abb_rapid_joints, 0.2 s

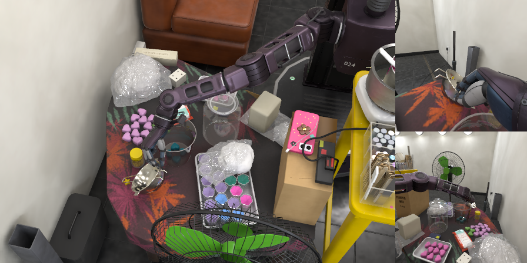R joints 96 31 120 44 -59 -53 -38, 595 -574 498, 50 36 -79, 65 -76 7, 0, tips 13 32 105, 20 45 106, 5 43 104, -9 36 47, -19 35 43. Torso joints 172. Camera 1277 -303 1719, -56 -12 -82, -22 98 0
MoveAbsJ [95.8,30.9,119.8,44.3,-59.4,-52.9,-37.6], vmax, fine, tool0;
g_MoveTo 0.0;
Set_thumb [13.5,32.0,104.7];
Set_index [20.1,45.0,105.5];
Set_middle [5.0,42.8,104.5];
Set_ring [-8.7,36.1,47.0];
Set_little [-18.5,34.7,43.1];
Set_torso [172.3];

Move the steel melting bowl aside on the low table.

MoveAbsJ [98.1,28.2,119.6,49.9,-59.5,-56.3,-38.8], vmax, fine, tool0;
Set_thumb [14.3,41.1,101.8];
Set_index [18.5,38.2,102.8];
Set_middle [4.6,38.9,102.4];
Set_ring [-8.8,36.3,47.0];
Set_little [-18.3,34.7,43.2];
